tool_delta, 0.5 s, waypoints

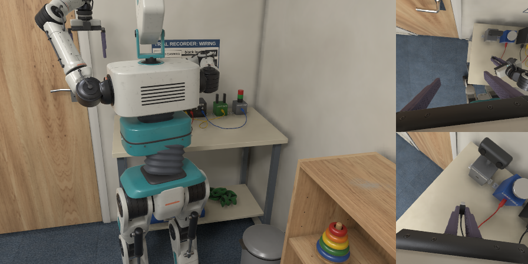R -294 613 1589, -21 95 22, 72 0 70, 16. L -512 280 1497, 0 100 0, 90 0 43, 128. Base. Camera 701, 1 41 91, 100 -2 0

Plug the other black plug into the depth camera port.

R559516552481503558484 L500500500 B500500500
